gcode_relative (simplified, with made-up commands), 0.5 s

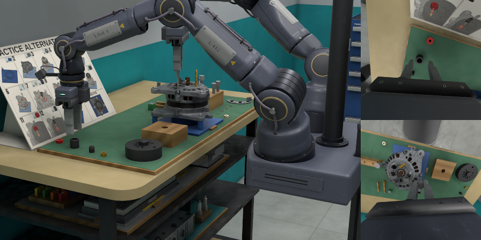R 417 75 207, -1 -1 -100, -29 96 0, 15. L 590 348 67, 0 0 -100, 20 -98 0, 38. Base. Camera -387 1596 547, 44 -85 -28, -89 -46 1

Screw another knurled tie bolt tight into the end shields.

T1 G91 G1 X0.7 Y-0.9 Z-4.8 A0.0 B0.0 C0.0 S0.0
